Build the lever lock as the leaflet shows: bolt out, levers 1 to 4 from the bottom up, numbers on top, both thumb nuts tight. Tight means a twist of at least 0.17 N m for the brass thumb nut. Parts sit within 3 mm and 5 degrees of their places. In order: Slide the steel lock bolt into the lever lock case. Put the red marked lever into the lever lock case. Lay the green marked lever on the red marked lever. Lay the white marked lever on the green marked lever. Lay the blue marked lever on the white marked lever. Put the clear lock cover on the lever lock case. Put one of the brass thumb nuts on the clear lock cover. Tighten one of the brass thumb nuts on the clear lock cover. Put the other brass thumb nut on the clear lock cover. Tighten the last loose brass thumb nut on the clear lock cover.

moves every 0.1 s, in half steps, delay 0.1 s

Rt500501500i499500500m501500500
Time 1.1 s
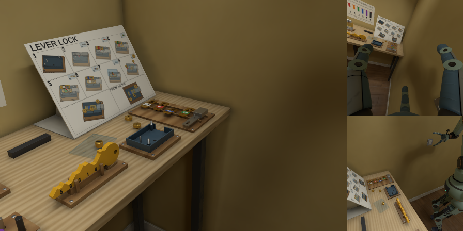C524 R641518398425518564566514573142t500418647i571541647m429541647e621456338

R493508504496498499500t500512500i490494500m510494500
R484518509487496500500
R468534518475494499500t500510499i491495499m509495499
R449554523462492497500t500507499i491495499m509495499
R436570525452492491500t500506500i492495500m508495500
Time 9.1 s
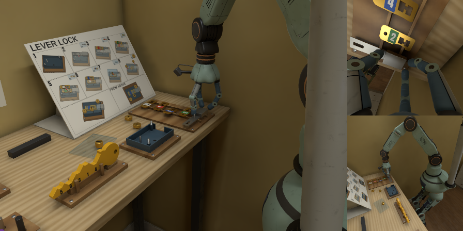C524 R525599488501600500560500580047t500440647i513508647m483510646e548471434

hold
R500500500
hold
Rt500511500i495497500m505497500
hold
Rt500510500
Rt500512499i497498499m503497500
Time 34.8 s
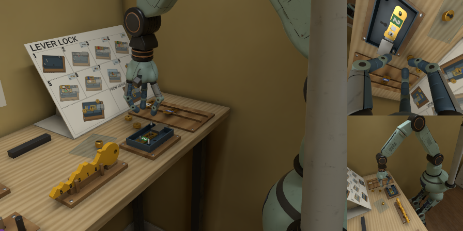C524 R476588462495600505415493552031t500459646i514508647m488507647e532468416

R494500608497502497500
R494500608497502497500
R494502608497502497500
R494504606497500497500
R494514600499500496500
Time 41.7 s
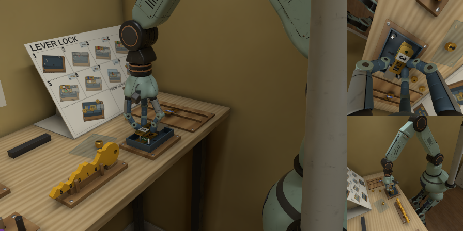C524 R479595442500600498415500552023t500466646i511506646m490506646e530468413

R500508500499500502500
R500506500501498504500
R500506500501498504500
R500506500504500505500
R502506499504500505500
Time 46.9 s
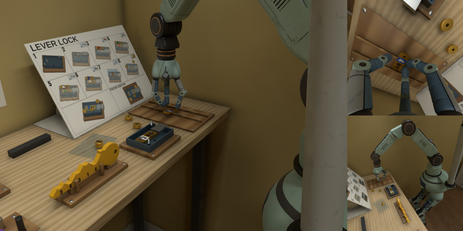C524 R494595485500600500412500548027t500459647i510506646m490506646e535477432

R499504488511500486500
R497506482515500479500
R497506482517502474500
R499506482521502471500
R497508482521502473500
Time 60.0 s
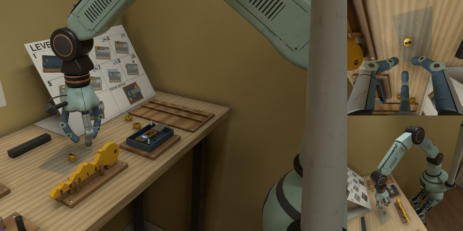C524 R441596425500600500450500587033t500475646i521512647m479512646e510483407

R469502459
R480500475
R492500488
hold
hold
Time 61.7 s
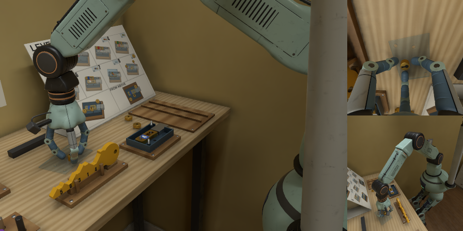C524 R435603418500600500450500587033t500475646i521512647m479512646e503489403

Rt500503500i496498500m503499500
Rt500504500i496498500m503498500
Rt500503501i501501501m497502501
Rt500500501i499500500m500500501
Rt500508496i488493493m511493494
Rt500515491i479487486m521488487
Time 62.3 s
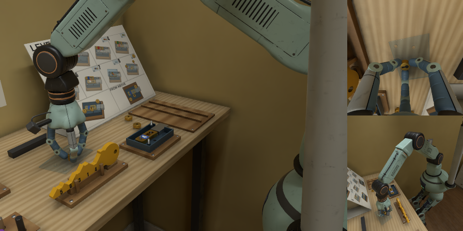C524 R435603418500600500450500587021t500482647i516509647m483510646e503489403

Rt500514492i482489489m518490489
Rt500512493i483490490m516491490
Rt500513493i482490489m517490490
hold
Rm518490490
R502490501
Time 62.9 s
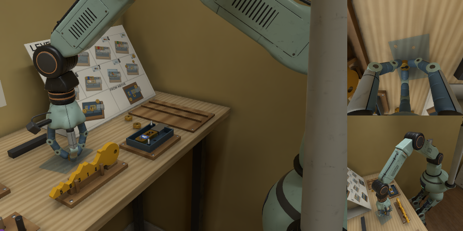C524 R435603418500600500450500587016t500484645i513507645m486508645e503489403

R507476502
R514456504
R519432507498502499500
R528418511498506499500t500516492i479488487m520489487
R542418515500508500500t500518490i477487484m523487484
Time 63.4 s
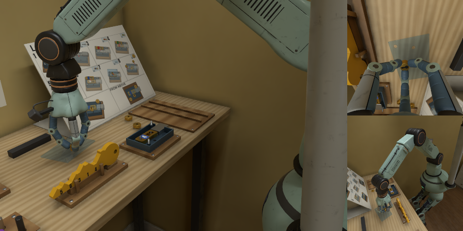C524 R437594419500600500450500587016t500484645i513507645m486508645e508483403

R561430522500510500500t500520489i475485482m525486482
R577454529500510500500
R589476534500512500500
R594492537500512500500i475486482
R594500537502512499500
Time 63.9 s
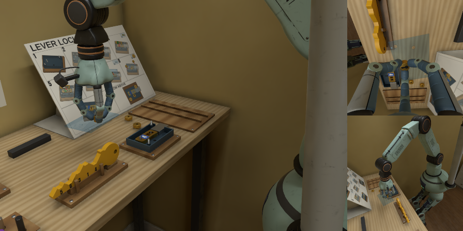C524 R455578425499600500459500591015t500484645i513507645m486508645e525468403

R594500535501512498500
R591506534499510498500
R589522534500508500500
R573536529500506500500
R545544518
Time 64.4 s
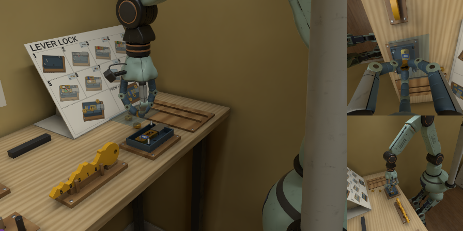C524 R481581435498600500468500595015t500484645i513507645m486508645e539460405

R521542508501502498500
R507526504
R502512501
R502504499
hold
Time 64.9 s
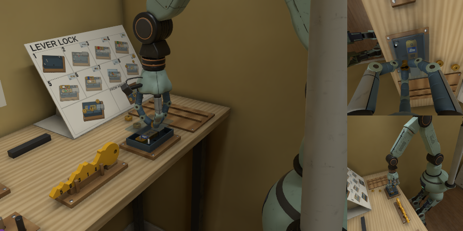C524 R488589437499600500470500595015t500484645i513507645m486508645e538462408

hold
hold
hold
R500508500
R501516502501498502500
R501520502
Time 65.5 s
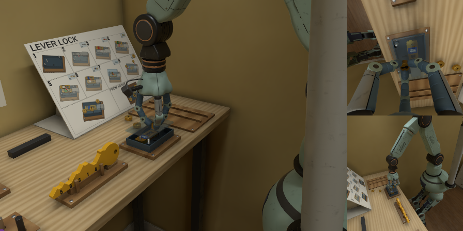C524 R488591437499600500470500595015t500484645i513507645m486508645e538462408

R502522499500500500500
R500520500
R500514500
R500506500
hold
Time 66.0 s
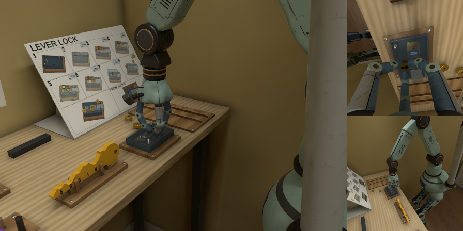C524 R488595437499600500469499595015t500484645i513507645m486508645e535464410

hold
R500502500t500510495i487492492m514492492
Rt500501500i499500500m501500500
Rt500498500i502501500m498501500
Rt500496500i503502500m497502500
Rt500492500i507504500m494504500
Rt500491501i509505501m492505501
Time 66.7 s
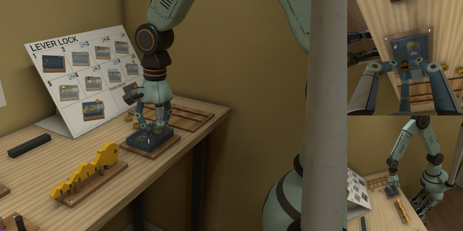C524 R488595437499600500469499595020t500482646i515509646m484509645e535464410

Ri506504501m495503501
Rt500495501m497502501
Rt500496501m498501501
hold
R498490501500498500500m498501501
R495474506500494500500
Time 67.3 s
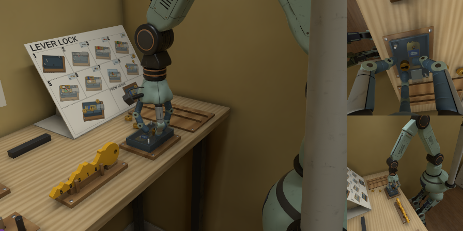C524 R488595437499600500469499595037t500473646i523513646m478513646e535464410

R491462513500480500500t500501500
R485456525500456500500t500502500m501500500
R477462536502436499500
R473476543502426499500
R472488546502424499500
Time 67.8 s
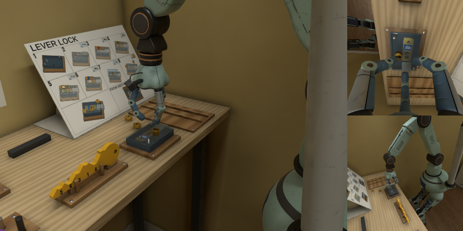C524 R485586443499600500442499581037t500473647i523513646m477514647e538462409

R472496546502422499500
R472500546502422499500
R472504546502422499500
R473514543502422499500
R473526541502424499500
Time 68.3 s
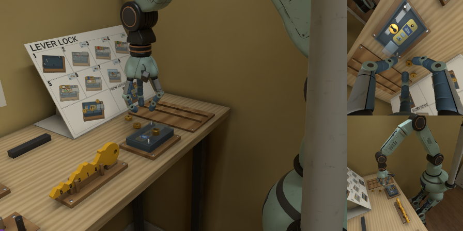C524 R477585455499600500402499521037t500473647i523513646m477513647e532468416

R477538536500434500500
R483546528500448500500
R491542517502468499500
R494530508502486499500
R497514503
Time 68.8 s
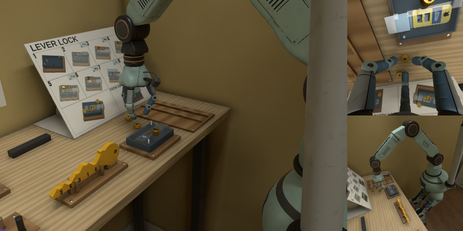C524 R472595464500600500406500467037t500473647i523513646m477513647e525477423

hold
hold
hold
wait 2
R500512500
R500522500
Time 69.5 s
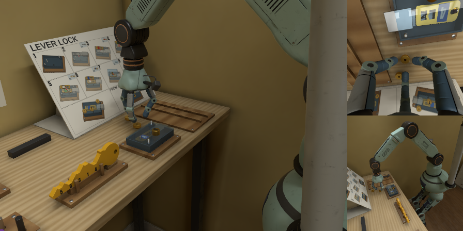C524 R471597464500600500406500466037t500473647i523513646m477513647e524478424

R500530500501500502500
R500534500
R500528500
R500516500
R500508500
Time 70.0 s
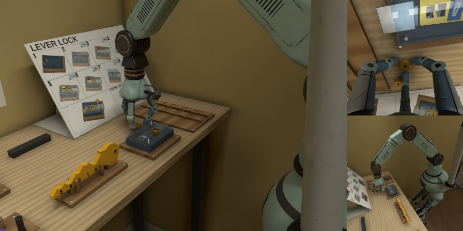C524 R471604464500600500406500466037t500473647i523513646m477513647e522482426

hold
hold
R500500500t500511500i491495500m509494500
R500498500t500505499i495497498m506496498
Rt500510496i488493495m513492494
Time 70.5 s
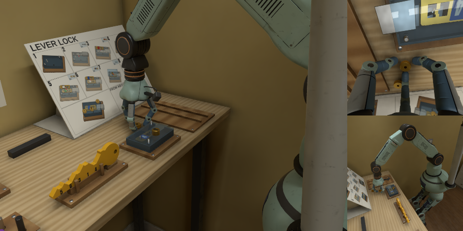C524 R471605464500600500406500466033t500475647i521512647m479513647e521482426

Rt500513494i483490491m517490491
Ri485491493
hold
hold
hold
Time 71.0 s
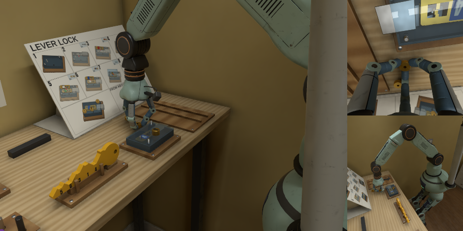C524 R471605464500600500406500466019t500482645i516508645m485508645e522482426

R501484496i485493493
R502468491500494500500
R505454488500474500500
R506446486500452500500
R505446482500438500500
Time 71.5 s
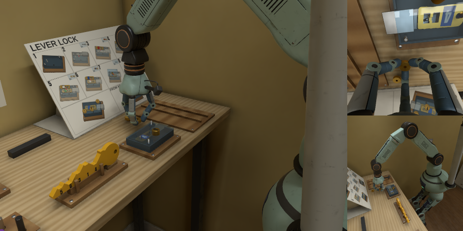C524 R472598463499600500409500458019t500482646i515509646m485509645e524478423

R506452479499430498500
R509462474499428498500
R511470467500428500500
R513478465500428500500
R514486463500428500500
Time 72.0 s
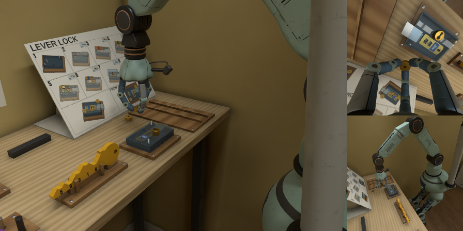C524 R474586456500600500453500412019t500482646i515509646m485509645e530470417

R513494461500428500500
R513498461500428500500
R515500458500428500500
R515500458500428500500
R514500456500428500500
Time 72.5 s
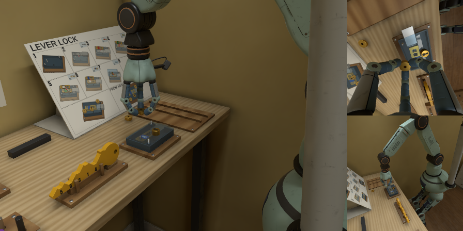C524 R478585445500600500520500402019t500482646i515509646m485509645e534465411

R516500454500428500500
R519500451500430500500i485492492m513492493
R520500448500436500500
R517504451500454500500
R515508458499474498500
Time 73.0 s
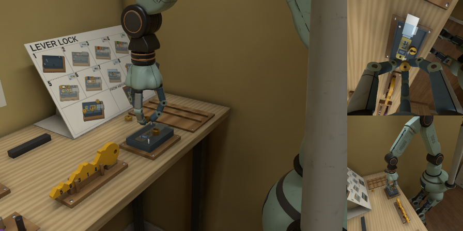C524 R482585432500600500576500436019t500482646i515509645m485509645e538461405

R509508474
R504508491500498500500
hold
hold
R500500500
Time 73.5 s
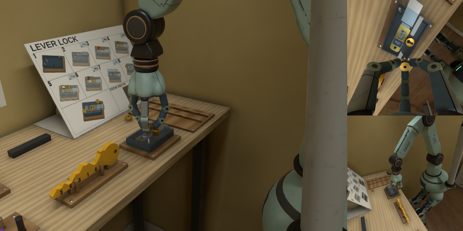C524 R484587426500600500584500445019t500482646i515509645m485508645e538460403

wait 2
R500510500
R498520501
R498524501
R499524498
R499520498
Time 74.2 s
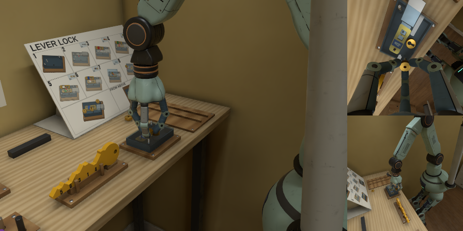C524 R484591426500600500584500445019t500482646i515509645m485508645e536461404

R500514500
R500514500
R500512500
R500506500
hold
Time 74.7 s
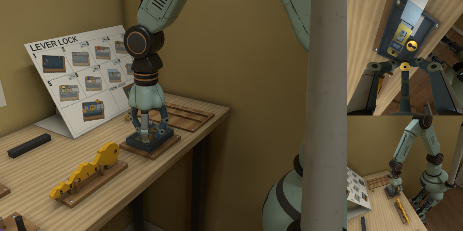C524 R484595426500600500584500445019t500482645i515509645m485509645e533463405

hold
R500502500500526500500t500514493i480489487m518489489
R500502500500554500500t500515492i479488486m519488488
R500502500500580500500
R500502500500600500500i479489487m520488488
R500502500498608501500
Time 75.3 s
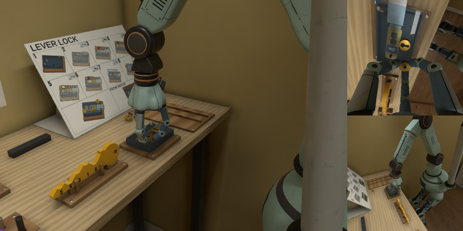C524 R484595426500600500558500418019t500482645i515508645m485508645e533463405

R500502500498608501500
R500502500500610500500
R500502500500610500500
R500502500500610500500
R500502500498610501500
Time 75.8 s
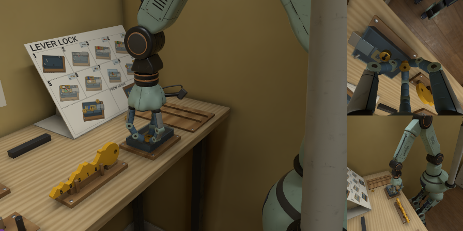C524 R484595426500600500459500409019t500482645i515508645m485508645e533463405

R500502500498610501500
R500502500498610499500
R500502500499610498500
R500502500500610500500
R500502500500610500500
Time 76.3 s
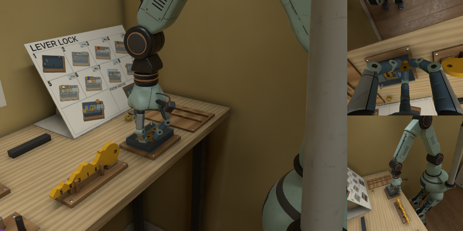C524 R484595426500600500401500489019t500482645i515509645m485508645e533464406

R500502500498610501500
R500502500498610501500
R502502499500612500500
R500502500500610500500
R499502498498610501500
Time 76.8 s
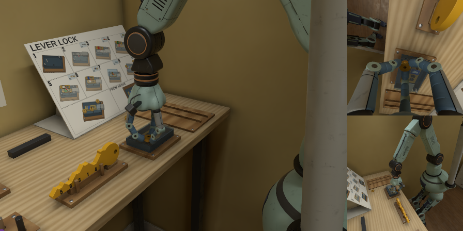C524 R484595426500600500441500581019t500482645i515509645m485509645e533463406

R500502500498610501500
R500502500500610500500
R499502498500610500500
R499502498500610500500
R500502500500610500500
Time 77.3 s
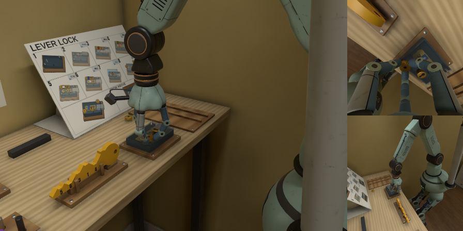C524 R484595426500600500540500592019t500483645i515509645m485509645e533463406

R500502500500610500500
R500502500498610501500
R500502500498606501500
R500502500500590500500
R499502498500566500500
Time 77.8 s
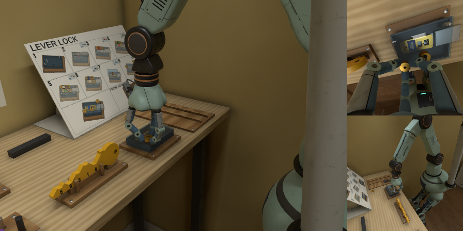C524 R484595426500600500599500513019t500482645i515509645m485509645e533464406

R500502500500536500500
hold
R498502501500502500500
hold
Rt500511495i484492491m515490491
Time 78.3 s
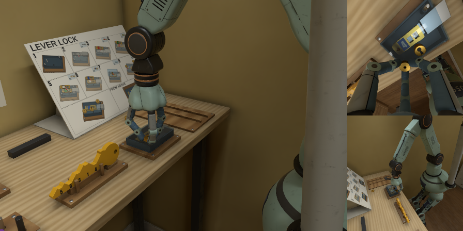C524 R484595426500600500598500481019t500482645i515508645m485509645e533464406

Rt500504499i494497498m505496498
Rt500499500i501500500m499500500
Rt500497500i502501500m497501500
Rt500496500i503502500m497502500
R500502500
Rt500499500i502501500
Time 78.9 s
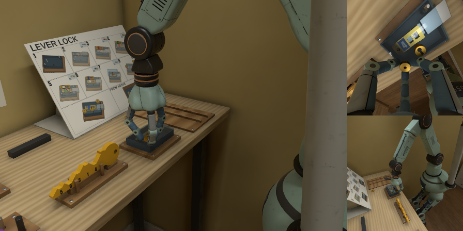C524 R484595426500600500598500481026t500478646i518510645m482510646e533464406

Rt500498500i502501500m497502500
Rt500498501i503502501
Rt500497501m497502501
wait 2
R500492500500474500500t500499500m499500500
R502484501500446500500i501501500
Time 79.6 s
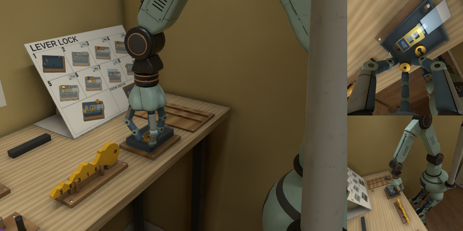C524 R484595426500600500599500484034t500475646i521512646m478513647e533464406

R502488501500420500500
R502496499502400499500
R500500500502392499500
R500500500500390500500
R500500500500390500500
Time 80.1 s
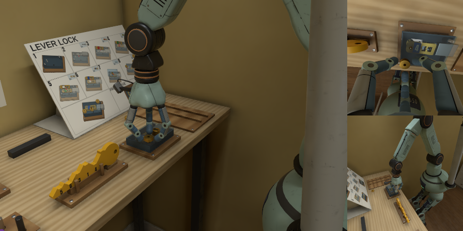C524 R484593426500600500577500564035t500474646i522513646m478513647e534462405

R500500500500392500500
R500500500500390500500
R500500500500388500500
R500500500500390500500
R500500500500392500500
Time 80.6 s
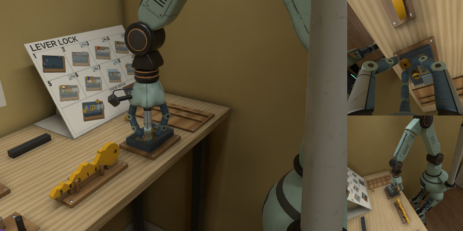C524 R484593426500600500482500598035t500474646i522513646m478513647e534462405

R500502500500392500500
R500502500500390500500
R500500500500390500500
R500500500501390502500
R500500500502390501500
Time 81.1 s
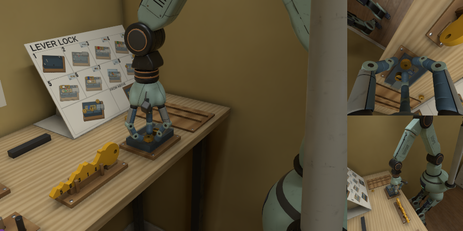C524 R484593426500600500406500535035t500474646i522513646m478513647e534463405

R500500500502390499500
R500500500500390500500
R500500500500392500500
R500500500502390499500
R500500500502390499500
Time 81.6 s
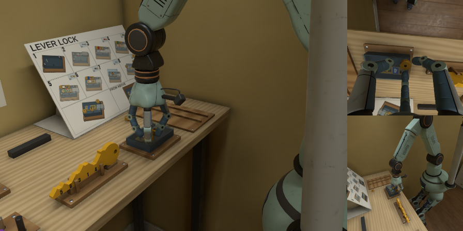C524 R484593426500600500422500437035t500474646i522513646m478513647e534463405

R500500500500388500500
R500500500500390500500
R500500500500390500500
R500500500500390500500
R500502500502390501500
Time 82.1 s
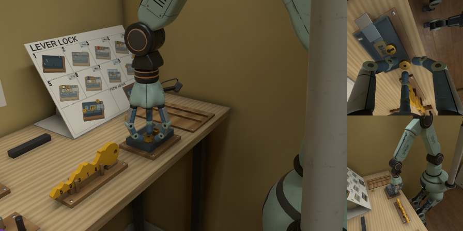C524 R484593426500600500516500401035t500474646i522513646m478513647e534463405

R500504500502394501500
R500506500500412500500
R500506500500434500500
R500502500500464500500
R500500500500488500500
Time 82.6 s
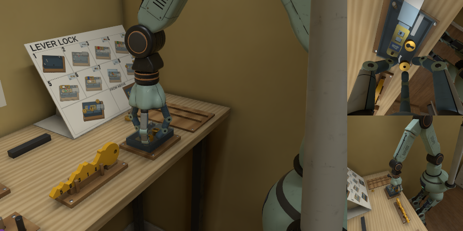C524 R484594426500600500583500444035t500474646i522513646m478513647e534463405

hold
hold
R500500500500504500500t500511500i491494500m510494500
R500500500500512500500
R500500500500532500500t500511500i490494500m510495500
